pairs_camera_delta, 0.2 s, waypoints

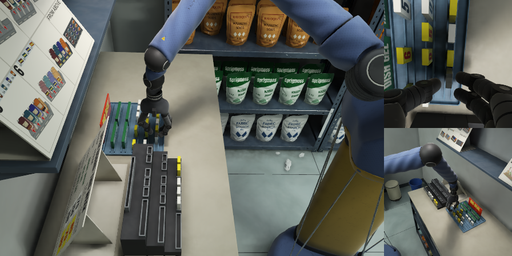R -151 10 1356, -5 71 70, 100 3 5, 22, tips 0 -23 177, 15 22 178, -15 21 178. Base. Camera 1037, 5 -71 -70

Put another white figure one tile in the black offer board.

position x=+0 y=+12 z=+11 grip=+1 thumb thumb_x=+0 thumb_y=+0 thumb_z=+0 index index_x=+0 index_y=+0 index_z=+0 middle middle_x=+0 middle_y=+0 middle_z=+0 | base forward=+0 left=+0 turn_left=+0.0
